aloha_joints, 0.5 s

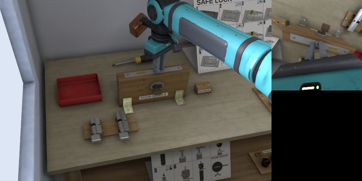R joints 26 6 88 0 86 -11, 656 -284 146, 0 0 -100, 26 97 0, 16. Base. Camera 307 473 800, 37 -64 -68, -86 -52 2
[0.446, 0.104, 1.538, -0.001, 1.499, -0.187, 0.15, 0.000, 0.000, 0.000]

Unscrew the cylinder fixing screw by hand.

[0.444, 0.105, 1.539, -0.004, 1.500, 0.987, 0.15, 0.000, 0.000, 0.000]
